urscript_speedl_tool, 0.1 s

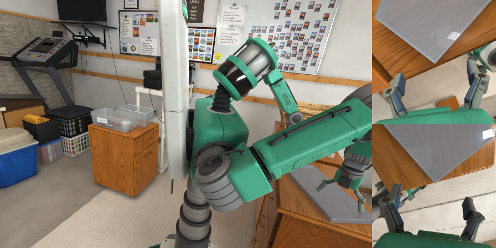R 635 486 605, 5 100 6, 64 1 -77, 116. L 633 496 1000, 7 100 -5, -60 0 -80, 116. Base. Camera 1380, 3 34 94, 100 -9 0

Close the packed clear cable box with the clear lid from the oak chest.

speedl(in_tool([0.013, 0.006, 0.086, -0.01, -0.03, -0.38]), a=5) # right
rq_move(0) # right
speedl(in_tool([-0.006, -0.001, 0.051, -0.02, 0.00, 0.23]), a=5) # left
rq_move(0) # left
set_base([0.000, 0.000, 0.00])
